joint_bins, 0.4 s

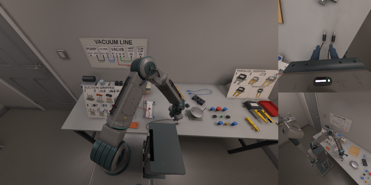R joints 111 50 -41 113 64 31 -41, -342 -300 68, -14 -7 -99, -45 90 0, 32. Torso joints 599. Base. Head -87 48. Camera -73 72 789, 3 -66 -75, -100 -5 0

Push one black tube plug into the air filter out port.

142 145 129 118 146 120 147 73 128 128 128 128 128 128
